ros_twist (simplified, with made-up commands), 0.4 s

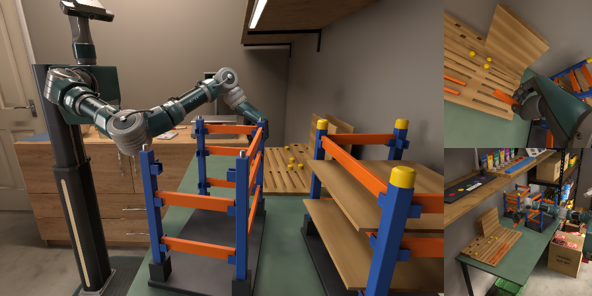R 685 -159 162, -3 2 -100, 99 -15 -4, 3, tips 15 39 124, 24 56 125, 7 56 125, -10 42 56, -22 41 51. Base. Camera 630 -951 400, -7 95 -31, 100 6 -2

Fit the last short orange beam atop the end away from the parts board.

twist: {linear: {x: -0.016, y: -0.120, z: 0.207}, angular: {x: 0.08, y: 0.10, z: -0.49}}
gripper: {position: 0.000}
thumb: {thumb_x: 0.000, thumb_y: 0.000, thumb_z: 0.000}
index: {index_x: 0.000, index_y: 0.000, index_z: 0.000}
middle: {middle_x: 0.000, middle_y: 0.000, middle_z: 0.000}
ring: {ring_x: 0.000, ring_y: 0.000, ring_z: 0.000}
little: {little_x: 0.000, little_y: 0.000, little_z: 0.000}
cmd_vel: {linear: {x: 0.000, y: 0.000}, angular: {z: 0.000}}
